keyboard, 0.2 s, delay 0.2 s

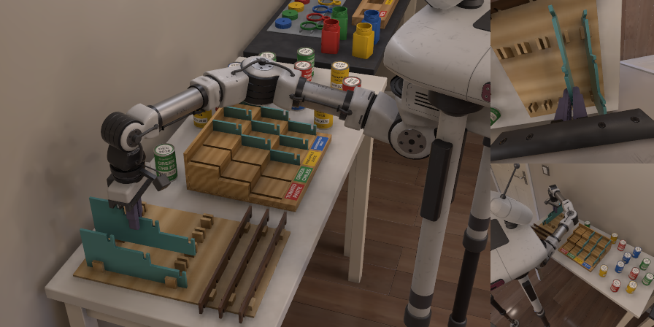R -262 945 1149, -1 100 0, -31 -1 -95, 5. Base. Camera 1056, -2 57 82, 100 3 0

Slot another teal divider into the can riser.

> d19 r31 w24 x5
